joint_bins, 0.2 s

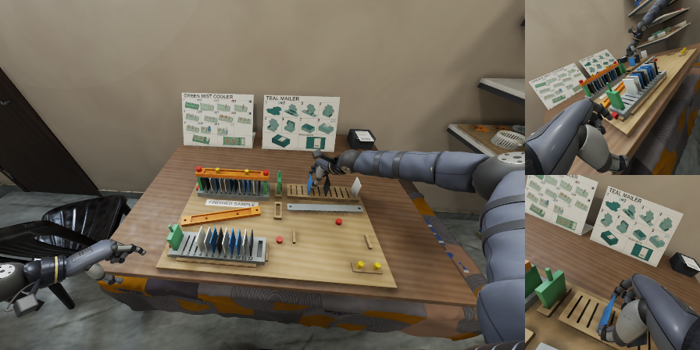R joints 93 52 -120 80 70 -26 68, 668 -317 902, 9 32 -94, 97 -26 0, 34, tips 15 12 124, 15 78 125, 6 43 64, -9 41 58, -21 41 52. L joints 4 78 -29 101 138 -38 -66, 436 315 882, 2 -43 -90, -69 65 -32, 47, tips 15 -4 124, 15 -88 126, 6 -43 74, -10 -40 66, -22 -39 59. Torso joints 718. Base. Head -10 41. Camera 133 -15 1437, 74 -13 -66, -18 -98 0

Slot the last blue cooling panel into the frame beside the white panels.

135 131 131 138 126 119 131 49 128 128 128 128 128 128 128 129 127 127 129 127 128 128 128 128 128 128 128 128 128 128 124 128 128 128 128 128 128 128 128 128 128 128 128 128 128 128 128 128 128 128 128 128
